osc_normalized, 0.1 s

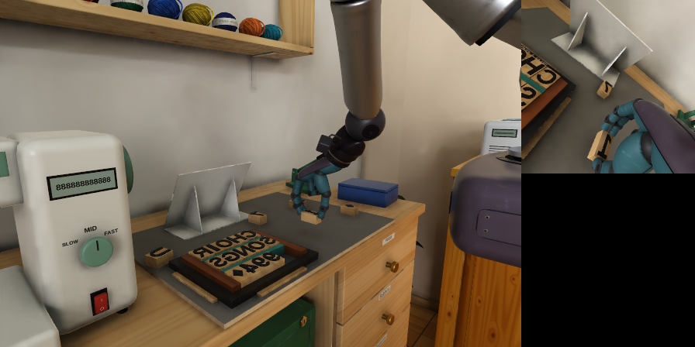R 475 -65 826, 0 0 -100, 100 0 0, 38, tips 15 20 124, 24 72 125, 7 73 125, -10 41 60, -21 40 55. Base. Camera 63 521 1062, 69 -70 -20, -72 -70 -1

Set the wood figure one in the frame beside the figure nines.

[-0.044, 0.143, 0.000, 0.000, 0.000, 0.000, 0.52, 0.000, 0.000, 0.000, 0.000, 0.000, 0.000, 0.000, 0.000, 0.000, 0.005, 0.006, -0.010, -0.002, 0.006, -0.008, 0.000, 0.000, 0.000]
